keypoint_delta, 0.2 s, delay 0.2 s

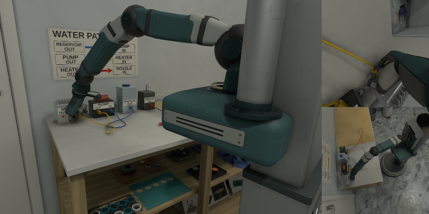R -392 311 976, 1 69 72, -71 51 -48, 3, tips 21 33 106, 18 58 107, 7 45 62. Base. Camera 338, 0 25 97, 100 -2 0

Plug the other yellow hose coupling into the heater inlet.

R497498504496501499503497503t499512493i503488493m500500499 B500500500
